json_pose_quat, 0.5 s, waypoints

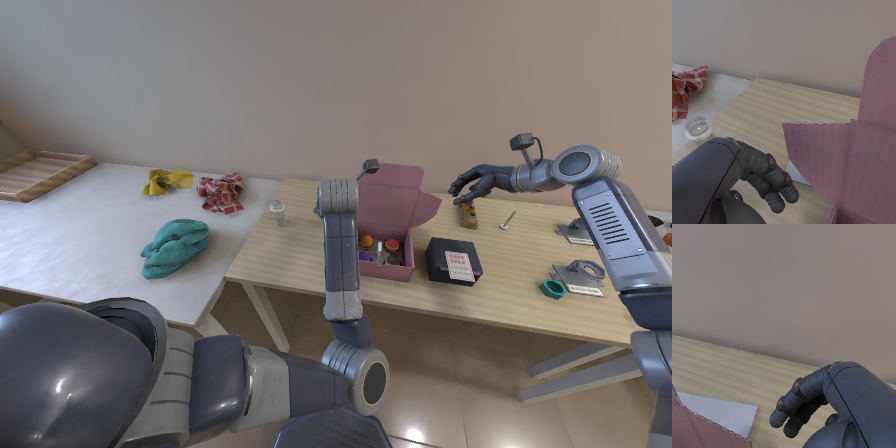R 664 -134 215, -8 57 -82, 99 13 0, 26, tips 15 26 124, 23 67 125, 6 67 125, -10 40 66, -21 39 59. L 565 144 151, 35 -29 -89, -57 -82 4, 26, tips 15 -27 124, 24 -67 125, 7 -67 125, -10 -40 66, -22 -39 59. Base. Camera 112 24 579, 68 22 -70, 31 -95 0
{"right": {"position": [0.664, -0.134, 0.215], "rotation": [0.228, -0.628, -0.718, -0.197], "gripper": 0.026, "thumb": [0.015, 0.026, 0.124], "index": [0.023, 0.067, 0.125], "middle": [0.006, 0.067, 0.125], "ring": [-0.010, 0.040, 0.066], "little": [-0.021, 0.039, 0.059]}, "left": {"position": [0.565, 0.144, 0.151], "rotation": [0.089, 0.929, -0.287, 0.218], "gripper": 0.026, "thumb": [0.015, -0.027, 0.124], "index": [0.024, -0.067, 0.125], "middle": [0.007, -0.067, 0.125], "ring": [-0.010, -0.040, 0.066], "little": [-0.022, -0.039, 0.059]}, "base": [0.000, 0.000, 0.000]}

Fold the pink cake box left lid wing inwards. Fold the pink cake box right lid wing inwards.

{"right": {"rotation": [0.228, -0.628, -0.718, -0.196], "middle": [0.006, 0.066, 0.125], "little": [-0.021, 0.039, 0.060]}, "left": {"position": [0.571, 0.194, 0.187], "rotation": [0.147, 0.840, -0.470, 0.227], "thumb": [0.015, -0.026, 0.124], "index": [0.024, -0.068, 0.125], "little": [-0.021, -0.039, 0.060]}}
